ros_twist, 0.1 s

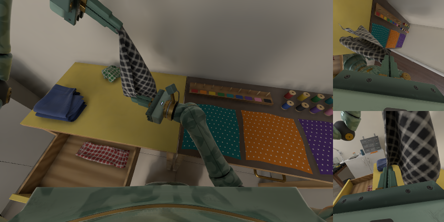R 434 112 947, 38 92 -4, 92 -38 1, 2. L 491 122 1160, -9 -76 -64, -8 -64 77, 2. Base. Head 0 58. Camera 157 0 1305, 53 0 -85, 0 -100 0

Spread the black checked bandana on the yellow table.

right_twist: {linear: {x: -0.005, y: -0.009, z: 0.005}, angular: {x: 0.00, y: 0.00, z: 0.00}}
right_gripper: {position: 0.000}
left_twist: {linear: {x: 0.000, y: 0.000, z: 0.000}, angular: {x: 0.00, y: 0.00, z: 0.00}}
left_gripper: {position: 0.000}
cmd_vel: {linear: {x: 0.000, y: 0.000}, angular: {z: 0.00}}
head: {pan: 0.00, tilt: 0.00}
